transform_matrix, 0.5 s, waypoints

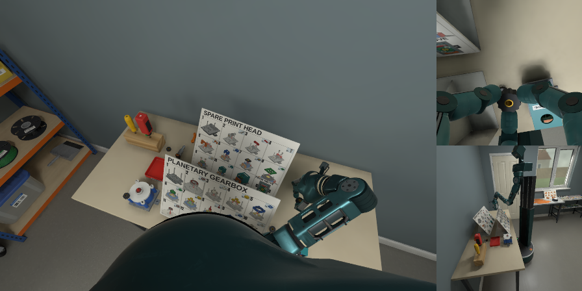R 257 -355 179, 1 4 -100, -98 -22 -2, 20, tips 0 -19 152, 16 9 151, -16 9 152. Base. Camera 99 -17 861, 55 -13 -82, -23 -97 0
matrix: 0.216 -0.976 0.014 0.257 -0.976 -0.215 0.038 -0.355 -0.034 -0.022 -0.999 0.179; gripper: 0.020; thumb: 0.000 -0.019 0.152; index: 0.016 0.009 0.151; middle: -0.016 0.009 0.152
base: 0.000 0.000 0.000

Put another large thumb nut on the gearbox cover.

matrix: 0.597 -0.801 0.035 0.414 -0.802 -0.596 0.041 -0.246 -0.012 -0.053 -0.999 0.218; gripper: 0.005; thumb: 0.000 -0.007 0.146; index: 0.001 0.001 0.143; middle: -0.001 0.001 0.144
